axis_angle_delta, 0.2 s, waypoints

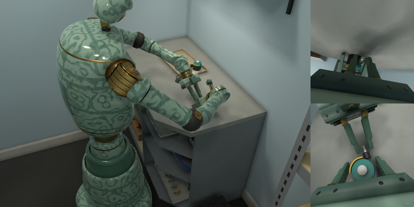R 522 -64 796, -8 67 -74, 99 11 -1, 76. L 531 -17 807, 17 -69 -71, 97 23 1, 27. Base. Camera -156 -1113 1790, 29 73 -63, 92 -39 -2

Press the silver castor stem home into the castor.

right position: 0.0 0.0 -0.1; rotation: 0.69 0.71 0.12 0.2; gripper: 7.6
left position: 0.0 0.0 0.0; rotation: -0.96 0.15 0.24 0.1; gripper: 3.2
base: 0.0 0.0 0.0
